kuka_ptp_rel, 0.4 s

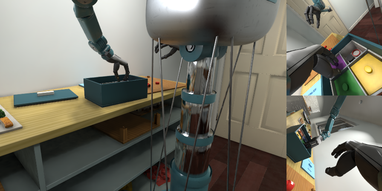R joints 66 49 -130 86 -119 -52 154, 418 -165 1019, 61 51 -60, 0 77 64, 47, tips 15 16 124, 24 78 125, 7 78 125. L joints 53 23 -97 55 128 -35 -89, 430 87 890, 1 -10 -100, -7 99 -10, 22, tips 15 -28 125, 24 -65 126, 7 -65 126. Torso joints 526. Base. Camera -415 565 1068, 78 -57 -27, -59 -81 2

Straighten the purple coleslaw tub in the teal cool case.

R: PTP_REL {A1 0.02, A2 0.02, A3 0.03, A4 0.13, A5 0.05, A6 0.11, A7 -0.11}
R: GRIP(47.4)
L: PTP_REL {A1 2.98, A2 -5.54, A3 -4.04, A4 -3.46, A5 -3.68, A6 0.65, A7 7.54}
L: GRIP(25.7)
L: SET_index({index_x 0.0, index_y -0.9, index_z -0.2})
L: SET_middle({middle_x -0.2, middle_y -1.1, middle_z -0.4})
